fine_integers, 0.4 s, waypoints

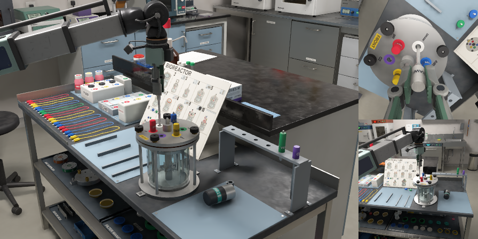R 665 -326 1099, 0 0 -100, 80 60 0, 17. Base. Camera -18 -1361 1501, 55 75 -38, 80 -60 -2
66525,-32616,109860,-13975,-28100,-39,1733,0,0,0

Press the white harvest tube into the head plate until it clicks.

66550,-32630,101703,-13979,-28121,-32,0,0,-1,0
